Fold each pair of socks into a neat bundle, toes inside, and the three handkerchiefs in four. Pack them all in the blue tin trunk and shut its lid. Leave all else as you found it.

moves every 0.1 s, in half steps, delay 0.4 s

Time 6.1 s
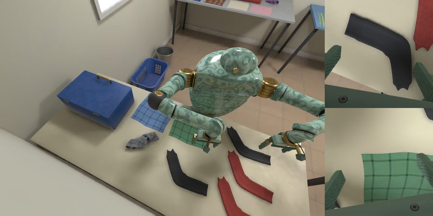C557 R560703322501600501401501515110e495641353 L651697313500600499401500516110e714656344

hold
B500503498
B502512493
R501498502 L501500502 B504524486
B505536479
R504500499 B507545473
B509553468
B510559464
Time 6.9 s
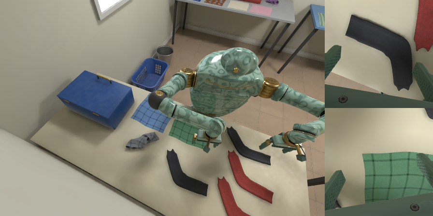C557 R562703321501600500402501517110e498641354 L652697311501600499402501517110e717656340

B510562463
B510563463
B510562463
B510558465
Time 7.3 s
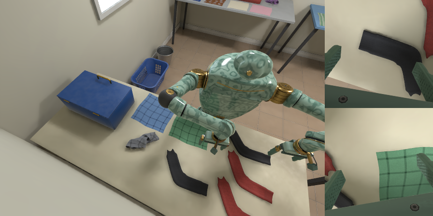C557 R571703319501600501403501525110e507641355 L661697301500600499403501525110e725656328

B508551469
B506542475
B505532481
B503521488
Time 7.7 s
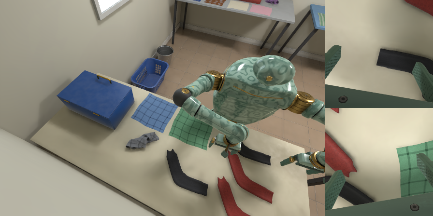C557 R586703313501600501407500536110e529641357 L672697285500600499407500537110e741656301

hold
hold
hold
hold
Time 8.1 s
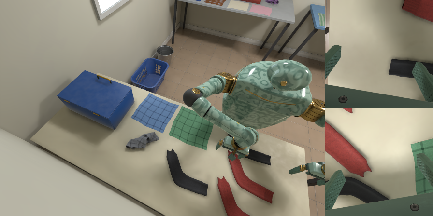C557 R592703309501600501409500542110e538641357 L677698276500600500409500542110e747656288

hold
hold
hold
R500502490500508500460 L483502488498500501460
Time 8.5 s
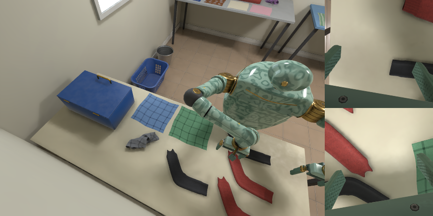C557 R592703309501600500409501542110e538641357 L677697276500600499409500542110e747656288

R500504474500518500460 L467506470497500502460
R499510460500526500460 L447512455494500502460
R500514454498532501473 L437518445492500503468
R499518453498536501500 L433522440492500503500
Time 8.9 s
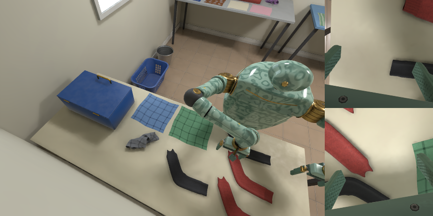C557 R592703309501600500409501542110e538641357 L677697276500600499409500542110e747656288

R499522453500538500500 L434526438492500503500
R500524454500536500500 L434530438491500505500
R500526454497536500500 L435534439491500505500
R500528457497536500500 L438536440491500505500
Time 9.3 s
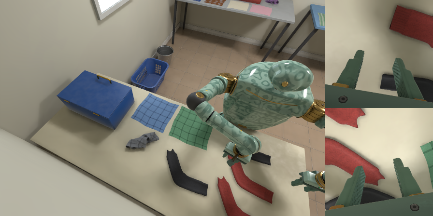C557 R592706299500600501422500563045e543644352 L664701264498600495409501542045e734658282

R499530460498536501500 L438538440491500505500
R498530461498536501500 L439538438491500505500
R499532463498536501500 L441540437492500506500
R497536464498534501500 L442544439494500505500
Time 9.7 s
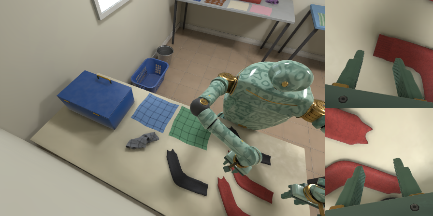C557 R592711291501600500439500579045e546647347 L652707253497600491409501542045e724662278

R499540466498530501500 L445548439494500502500
R498542468497528500500 L445554439
R498544471497526500500 L449556441497500502500
R498538478500520500500 L462550454
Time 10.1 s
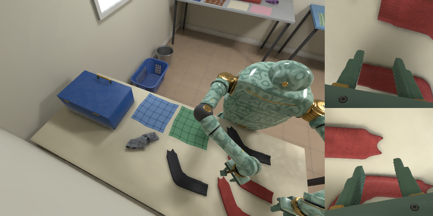C557 R591720282500600501465499594045e552654341 L637717238494599486409500542045e706670276

R501528484500514500500 L474536467
R502512493 L488516484
R500504500 L495504497
hold
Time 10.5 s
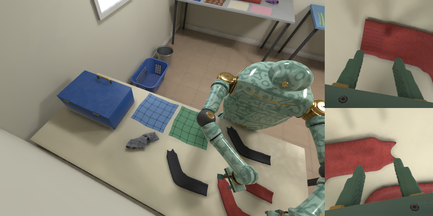C557 R591728276500600500482500598045e555659338 L628727227493599485409500542045e692674278

L502498499
hold
hold
hold
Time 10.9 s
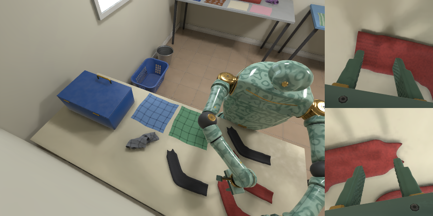C557 R591731274500600500486500599045e557662337 L625731224493599485409500542045e684676280

R501496502
L500496503
hold
R501498502
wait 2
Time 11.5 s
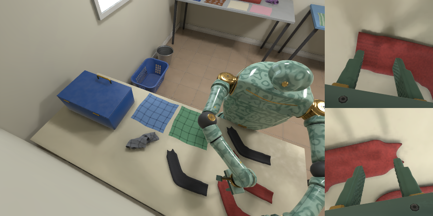C557 R591731274500600500486500599045e557662337 L625731224493599484409500542045e684676280

R500504500 L502504499
R500512500 L502512499
R502520499 L502520499
R502524499 L500522497
R502526499 L500524497
R502526499 L500524497
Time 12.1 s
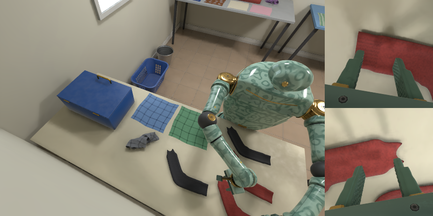C557 R591731274500600500486500599045e557662337 L625731224493598484409500542045e684677280

R502518499 L502520499
R500512500 L502512499
R500506500
hold
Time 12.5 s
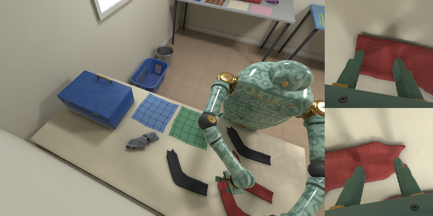C557 R591737274500600500486500599045e559666336 L625736223493599485409500542045e682679281

hold
hold
L500504500
hold
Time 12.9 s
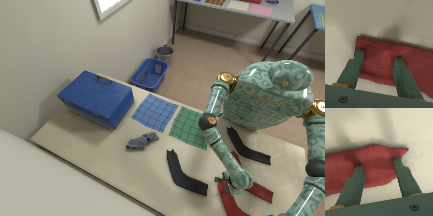C557 R591739274500600500486500599045e559667336 L625738223493598484409500542045e682679281

R500500500
R500502500
R500504500
hold
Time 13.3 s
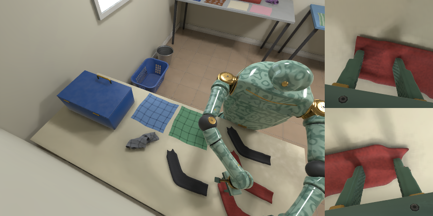C557 R591739274500600500486500599045e559667336 L625738223493598484409500542045e681679282

hold
R500500500500500500497 L501504502500500500497
L498504501
R500500497500500500497 L497504502500500500497
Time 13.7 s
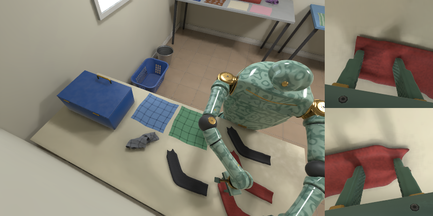C557 R591739274500600500486500599045e559667336 L625738223493598484409500542045e681679282

R502500496 L495504504
R502500496500500500497 L495504504500500500497
R501500494 L495504504
R501500494500500500497 L495504504501500502497
L495504504
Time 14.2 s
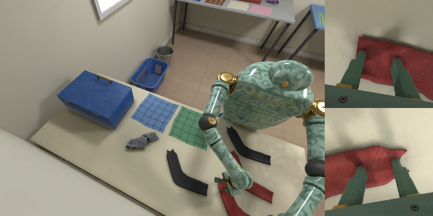C557 R591739273500600500486500599039e560667336 L625738223493598484409500542039e681679282

R502500496500500500497 L495504504500500500497
R501500494 L495504504
R500500497500500500497 L495504504500500500497
R500500497
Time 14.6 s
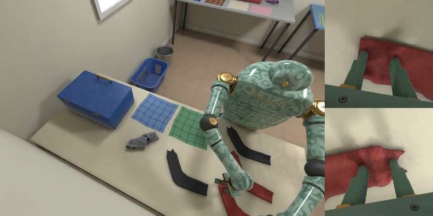C557 R591739272500600500486500599033e561668335 L624738223493598484409500542034e680679282

R500500500500500500497 L500504503501500502497
hold
R500500500500500500497 L501504502500500500497
hold
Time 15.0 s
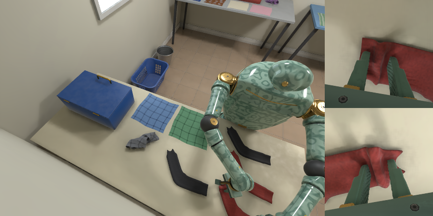C557 R591739271500600500486500599027e561668335 L623738224493598484409501542028e680679282

R500500500500500500497 L501504502500500500497
hold
R500500500500500500497 L501504502501500502497
hold
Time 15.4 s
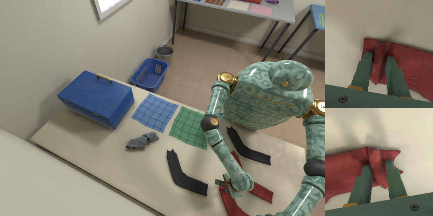C557 R591739271500600500486500599022e561668335 L623738224493598484409500542022e680679282

R501502502500500500497 L500504503502500499497
hold
R498500501500500500497 L500504500500500500497
hold
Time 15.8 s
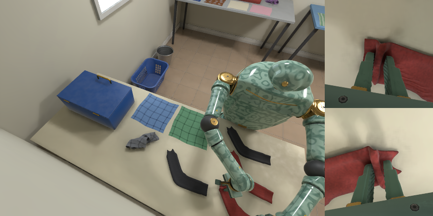C557 R591739271500600500486500599016e562668335 L623738224492598484409500542017e680679282

R500500500500500500497 L501504502500500500497
L501504502
R500500500500500500497 L501504502500500500497
hold
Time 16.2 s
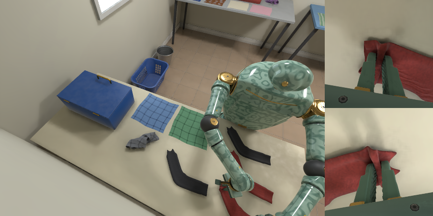C557 R591739271500600500486500599010e561668335 L623738224493598484409500542011e680679282

L503504500500500500497
hold
hold
R501500502500500500504 L501504502502500499504
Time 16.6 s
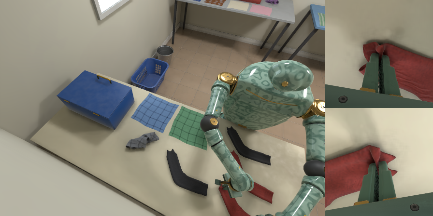C557 R591739271500600500486500599003e561668335 L623738224493598484409500542004e680679282

hold
R500492500 L501496502
R501478502 L502480503
R504458505 L504460505
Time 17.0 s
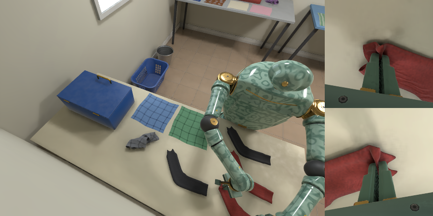C557 R591739271500600500486500599003e561668335 L623738224492598484409500542003e680679282

R505444509 L506444511
R508442514 L508440517
R512448519500502500500 L510446523504500499500
R515452529 L513452530506502498500
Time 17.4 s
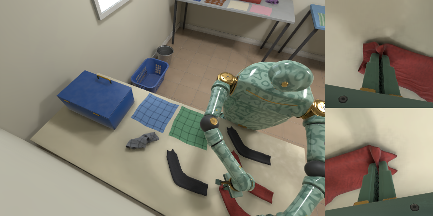C557 R591735271500600500486500599003e560665335 L623734224493599484409500542003e681678281

R521454540500502500500 L517456538508502497500
R525460552501504502500 L520460545509502495500
R530466558 L522466551509504495500
R530476558502502499500 L525476554509504495500
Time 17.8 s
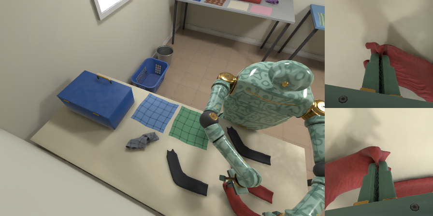C557 R593725274500600499487501599003e559659337 L625724228493599486409500542003e686675279

R530486558502502499500e480498513 L525486554509502495500
R526494556500504500500 L523494553509502495500
R529500556 L523500553508504497500
R529502556502502499500 L525502554508504497500
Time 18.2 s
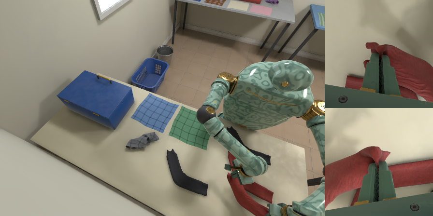C557 R600717286500600500488500599003e553652341 L630716239496600491411500545003e695671277

R530504558502502499500 L526504556508502497500
R526504553 L522504551508502497500
R521504540500502500500 L518504539
R513504523 L511504524
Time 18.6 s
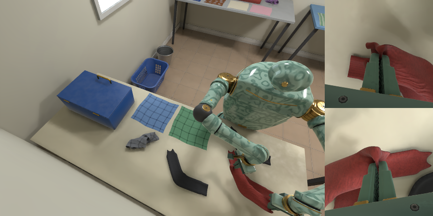C557 R606716298500600499490501600003e550653343 L635715250498600496412500547003e703670276

R506502511 L506502511502500499500
hold
hold
hold
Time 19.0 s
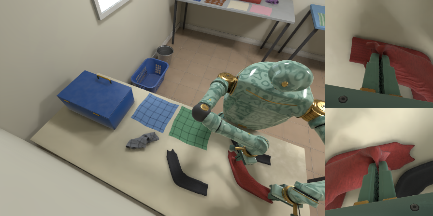C557 R610717306500600499492501600003e549653344 L639716258500600499412500548003e708670276

hold
L498500501
R500500500
L500500500
R501500502
hold
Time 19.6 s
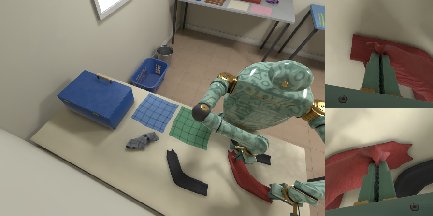C557 R610717307500600500492500600003e549653344 L639717258500600500412500548003e708670276

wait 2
R501508502 L501508502
R501518502 L501516502
R501526502 L501526502
R502530503 L502530503
R504532505 L505532506
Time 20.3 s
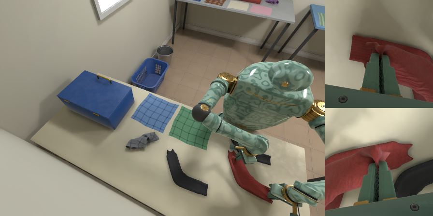C557 R610717306500600500492500600003e549654344 L639717258500600500412500548003e708670276

R506532505 L506532505
R508532507 L509532505
R510532510 L512532509
R513530510 L513530510
